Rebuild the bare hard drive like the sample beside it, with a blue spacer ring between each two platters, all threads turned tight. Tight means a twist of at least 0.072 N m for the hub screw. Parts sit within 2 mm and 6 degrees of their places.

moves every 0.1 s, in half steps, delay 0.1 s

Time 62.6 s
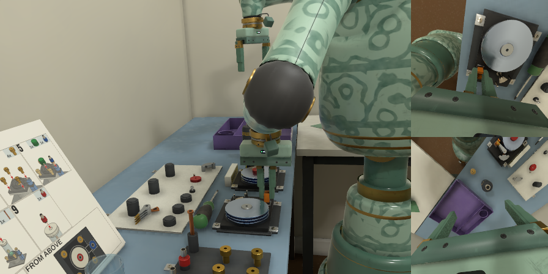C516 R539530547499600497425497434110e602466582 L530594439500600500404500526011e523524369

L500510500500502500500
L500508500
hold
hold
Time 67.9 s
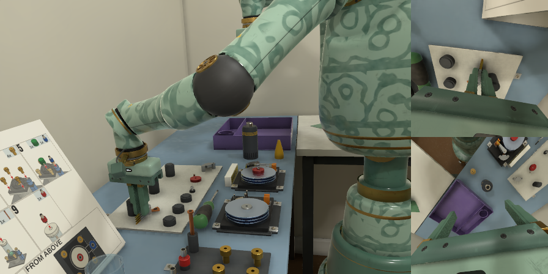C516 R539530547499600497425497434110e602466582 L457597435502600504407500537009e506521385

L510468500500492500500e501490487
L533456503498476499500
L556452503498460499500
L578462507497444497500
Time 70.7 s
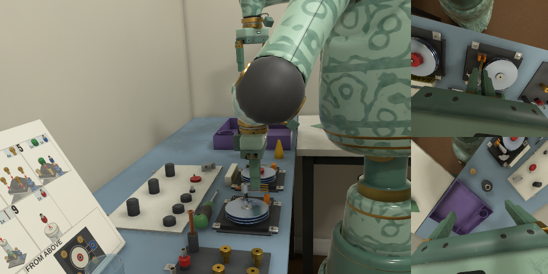C516 R539530547499600497425497434110e602465582 L523588441500600499474499404009e520522370

L500506500
L502508500
L502510500
L502510500
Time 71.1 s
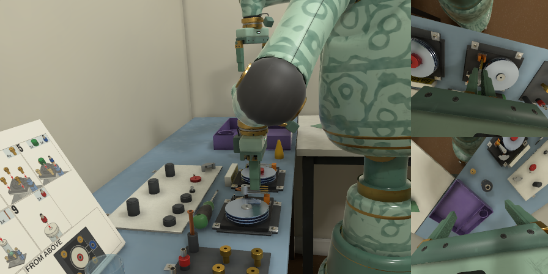C516 R539530547499600497425497434110e602465582 L524589441500600499473499404009e521523370

L500510500
L500510500
L500510500
L500508500
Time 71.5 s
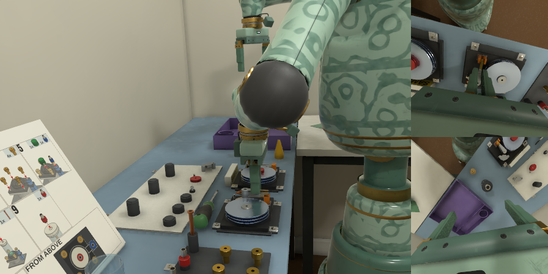C516 R539530547499600497425497434110e602465582 L524592441500600499473499404009e522524370

L500508500
L500508500
L500506500
hold
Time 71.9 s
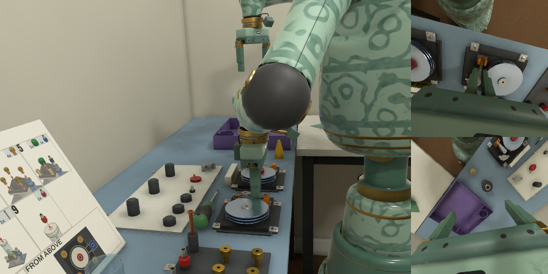C516 R539530547499600497425497434110e602465582 L524594441500600499473499404009e523525371

hold
L500500500500500500540
L500500500500500500540
L500498500500500500537
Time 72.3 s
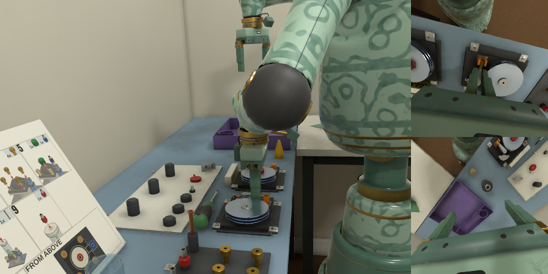C516 R539530547499600497425497434110e602465582 L523594441500600499473499404035e523525371

hold
hold
L502492500
L500480502500502500500
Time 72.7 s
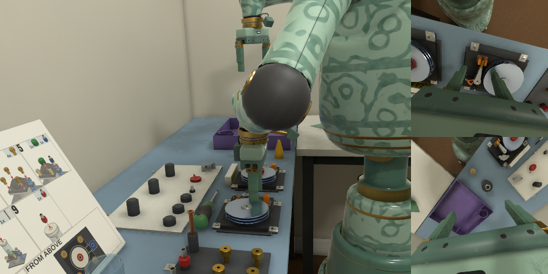C516 R539530547499600497425497434110e602466582 L523593441500600499473499404057e522524370

L492474518500506500500
L484474539500512500500
L476482563500520500500
L468490583500526500500
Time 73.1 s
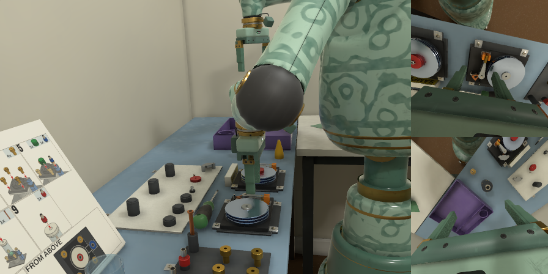C516 R539530547499600497425497434110e602465582 L522589445500600499468499405057e520526374

L462494593500530500500
L461496595500532500500
L461498597500532500500e482534599
L462500595500530500500e486526600
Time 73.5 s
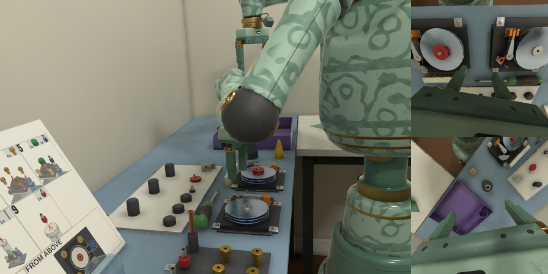C516 R539530547499600497425497434110e602465582 L514588464500600499449499414057e515535393

L462500595500530500500e486516598
L462498595500530500500e487506595
L462498593502530500500e491500594
L462498593502530500500
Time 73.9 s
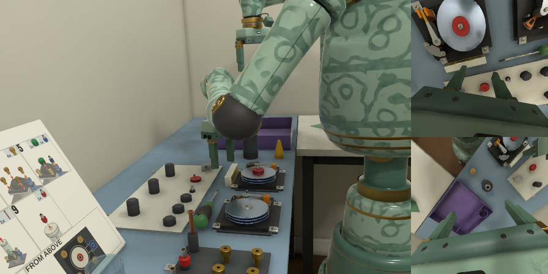C516 R539530547499600497425497434110e602465582 L505588488500600498428499430057e511539420

L465500588502528501500
L467500579502526501500
L475500559502520501500
L484500537502512501500
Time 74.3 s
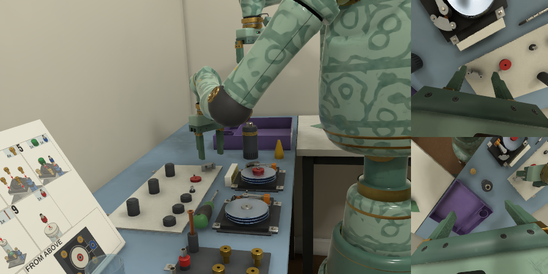C516 R539530547499600497425497434110e602465582 L498588504501600498416500445057e510536434

L493500516
hold
L500498500
L500500500500500500500
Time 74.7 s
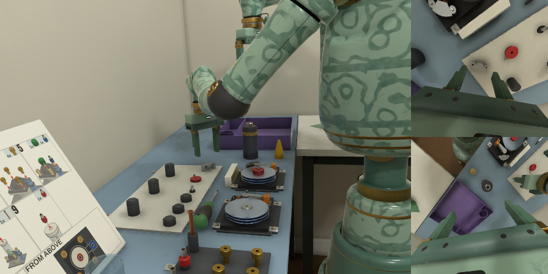C516 R539530547499600497425497434110e602465582 L496588510500600499413500450057e510535439

hold
hold
L501508498
L501520498
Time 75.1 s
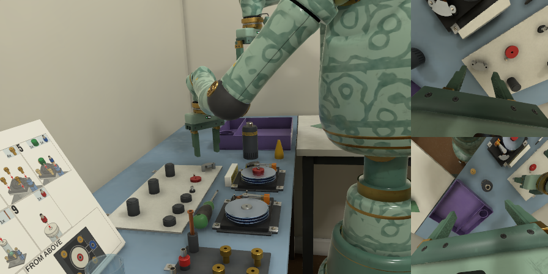C516 R539530547499600497425497434110e602465582 L496589510500600499413499450057e511535440

L502538500
L500548500500500502500
L500542500
L500526498
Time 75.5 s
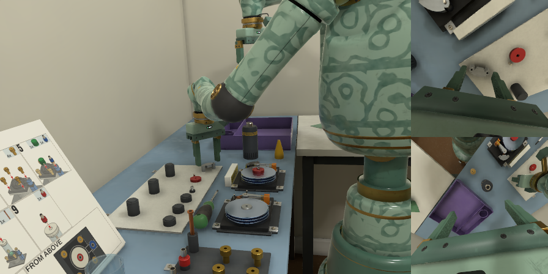C516 R539530547499600497425497434110e602465582 L496598510500600499413499450057e513537440

L501512498
hold
hold
hold
L500500500500500500484
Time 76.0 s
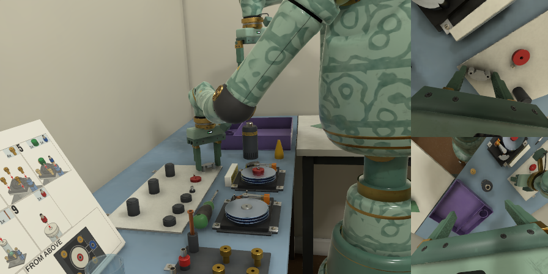C516 R539530547499600497425497434110e602465582 L496599509499600499413499450057e513537440

hold
L500498500
hold
L500492500
L500480500500500500490
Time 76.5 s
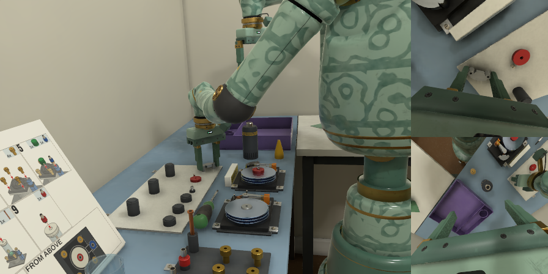C516 R539530547499600497425497434110e602465582 L496599509499600499413499450048e513537440

L503468493
L506458482
L513456460
L520462434
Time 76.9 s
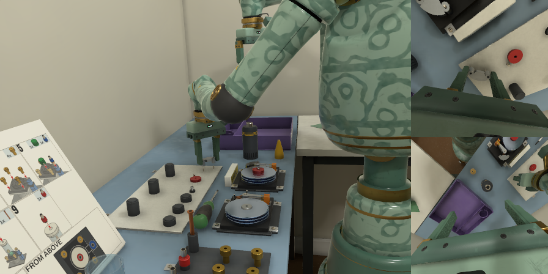C516 R539530547499600497425497434110e602465582 L496593508499600499413499450048e512537438

L527472414
L531484404
L530492401
L530496399
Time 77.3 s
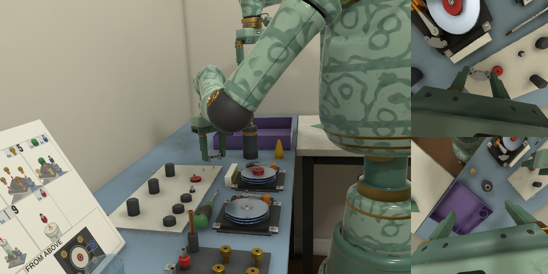C516 R539530547499600497425497434110e602466582 L502586489499600500413499450048e510537414

L532498398e509488399
L532500400e514484402
L532502400e516472402
L532502400
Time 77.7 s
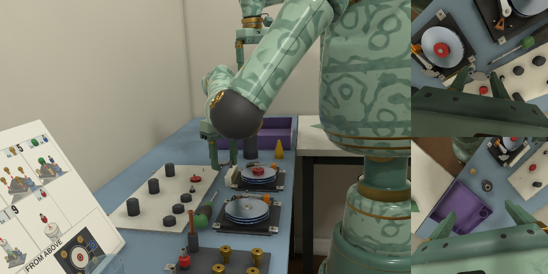C516 R539530547499600497425497434110e602466582 L508586470499600500413499450048e511535398

L528504409
L523512423
L516518447
L508522473
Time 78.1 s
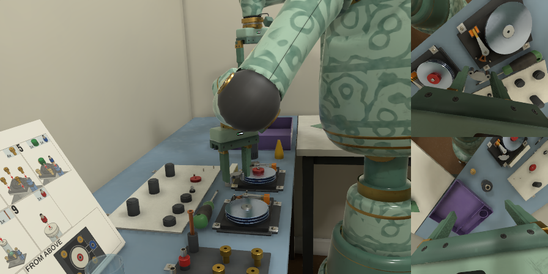C516 R539530547499600497425497434110e602465582 L514587450500600499413499450048e515526379

L504518491
L501508498
hold
hold
